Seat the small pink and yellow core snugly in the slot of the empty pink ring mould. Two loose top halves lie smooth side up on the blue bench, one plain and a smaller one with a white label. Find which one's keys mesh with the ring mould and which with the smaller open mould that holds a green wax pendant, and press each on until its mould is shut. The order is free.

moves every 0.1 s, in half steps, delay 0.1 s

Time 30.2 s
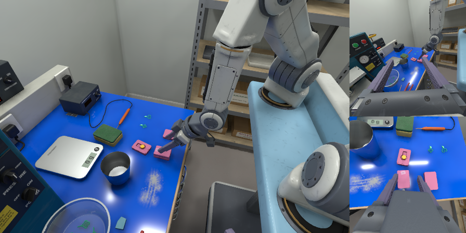C544 R500628352449582524540498592054e540503341 L512561261463523590593513535080e555487242

R510490535500548500504
R509496533498548500500
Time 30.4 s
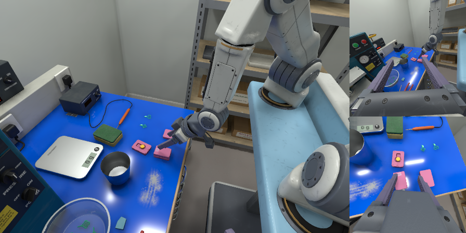C544 R501627355452582532552497585061e541502341 L512561261463523590593513535080e555487242

R509498531498548500503
R509500531496548499500
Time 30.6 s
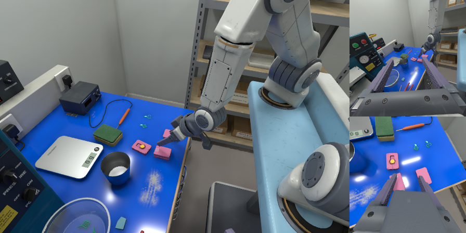C544 R501627357456582536561498579061e541502341 L512561261463523590593513535080e555487242

R510502528496548499503
R510502528494546499500
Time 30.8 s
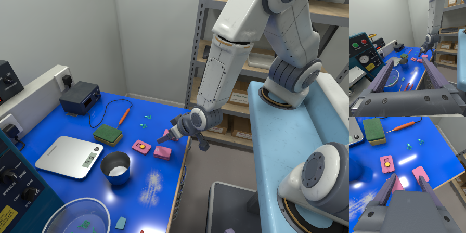C544 R502627361463583542574499568067e541503341 L512561261463523590593513535080e555487242

R510504527491546498504
R509506525489546498500
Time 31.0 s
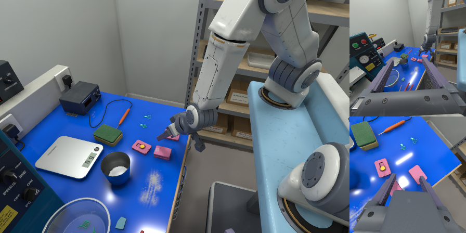C544 R503627363469583546582500557071e540503342 L512561261463523590593513535080e555487242

R509508523489546498503
R509510521489546498500
